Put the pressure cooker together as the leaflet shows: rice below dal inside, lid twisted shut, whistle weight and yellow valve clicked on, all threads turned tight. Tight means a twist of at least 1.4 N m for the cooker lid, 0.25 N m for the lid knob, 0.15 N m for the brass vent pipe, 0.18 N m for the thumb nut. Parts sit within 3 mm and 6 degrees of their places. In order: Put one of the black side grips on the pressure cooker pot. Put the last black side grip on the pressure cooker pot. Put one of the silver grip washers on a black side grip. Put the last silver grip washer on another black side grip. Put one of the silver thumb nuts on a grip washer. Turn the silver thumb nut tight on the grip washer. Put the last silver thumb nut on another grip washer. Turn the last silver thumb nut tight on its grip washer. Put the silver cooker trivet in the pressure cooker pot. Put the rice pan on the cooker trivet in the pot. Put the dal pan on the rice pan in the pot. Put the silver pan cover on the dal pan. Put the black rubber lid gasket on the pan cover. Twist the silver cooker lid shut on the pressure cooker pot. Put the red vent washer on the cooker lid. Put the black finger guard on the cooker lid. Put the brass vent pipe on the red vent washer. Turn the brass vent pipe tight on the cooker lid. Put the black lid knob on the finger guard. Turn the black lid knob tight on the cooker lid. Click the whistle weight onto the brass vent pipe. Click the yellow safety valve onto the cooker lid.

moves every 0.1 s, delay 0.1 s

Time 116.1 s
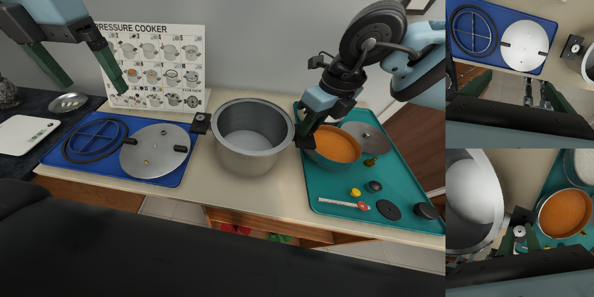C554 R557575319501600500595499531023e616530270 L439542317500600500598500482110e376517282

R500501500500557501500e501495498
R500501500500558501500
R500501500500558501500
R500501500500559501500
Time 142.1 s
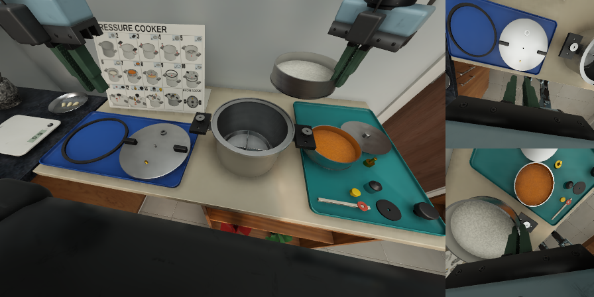C554 R561547327501600500564499423003e608511270 L441542316500600500598500482014e377518284

R459519479500490501500e492502507
R465516483501491502500e491501507
R473511487501494501500e492501506
R483507491500496501500e494502505
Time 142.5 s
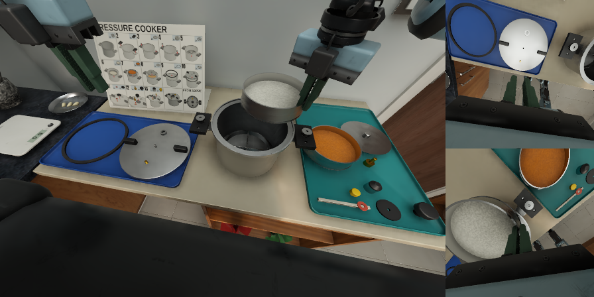C554 R545555319501600500574499433003e605512273 L441542316500600500598500482014e377518284

R490503495e497500502
R495501498501499501500
R498499499
hold
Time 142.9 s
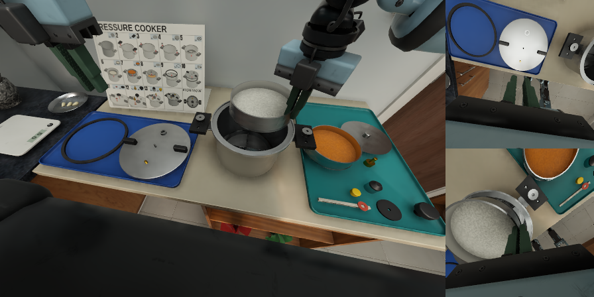C554 R539558316501600499576499436003e603512274 L441542316500600500598500482014e377518284

R500499500501500502500
hold
hold
hold
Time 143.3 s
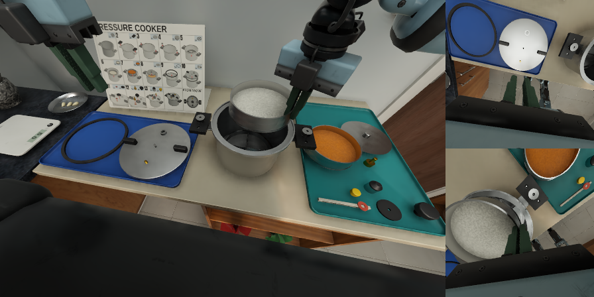C554 R539558316500600500577500436003e603513274 L441542316500600500598500482014e377518284

hold
hold
R499498500
hold
hold
R499499500
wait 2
R495503497
R490509495
